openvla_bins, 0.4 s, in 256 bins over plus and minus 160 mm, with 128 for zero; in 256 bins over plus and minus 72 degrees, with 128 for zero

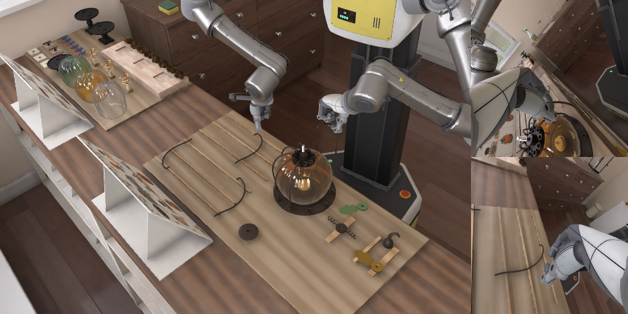R 77 -102 1546, 5 83 56, 7 -56 83, 8, tips 17 34 122, 18 68 124, 7 47 80, -11 44 71. L 283 -90 1382, -7 70 71, 48 65 -59, 0, tips 18 -43 122, 19 -58 123, 7 -47 71, -11 -41 65. Base. Camera 1903, -10 -72 -69

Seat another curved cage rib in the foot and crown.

123 148 139 131 84 107 19 128 128 128 128 128 128 128 128 128 128 128 128 146 162 132 125 131 145 0 128 128 128 128 128 128 128 128 128 128 128 128 128 128 128
